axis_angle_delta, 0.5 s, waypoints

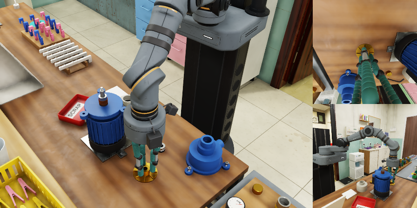R 628 242 26, 0 0 -100, 56 -83 0, 24. Base. Camera 1048 639 732, -58 -50 -64, -66 75 1

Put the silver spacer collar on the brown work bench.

position: 0.0 0.0 0.0; rotation: 0.14 -0.93 0.34 0.1; gripper: 4.0
base: 0.0 0.0 0.0
